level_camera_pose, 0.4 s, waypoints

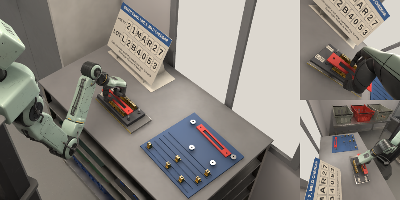R -173 1376 1283, 0 99 -16, 78 10 62, 16, tips 22 32 129, 24 79 131, 8 54 76, -13 52 67. Camera 2249, 0 73 68, 100 0 0
R457844571500599484578510562016t500500500i500500500m500500500r500500500

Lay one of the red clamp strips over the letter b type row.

R456847571500599484577510563001t500504498i501495498m500499501
